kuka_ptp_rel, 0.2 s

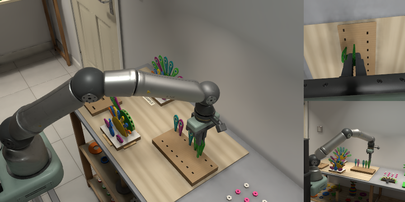R joints 47 46 24 66 -18 72 -113, 572 -360 152, 0 0 -100, -100 1 0, 5. Torso joints 463. Camera 12 -855 971, 43 62 -65, 82 -58 0

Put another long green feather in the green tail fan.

PTP_REL {A1 0.46, A2 -6.99, A3 0.62, A4 10.35, A5 0.83, A6 -3.81, A7 2.59}
GRIP(5.7)
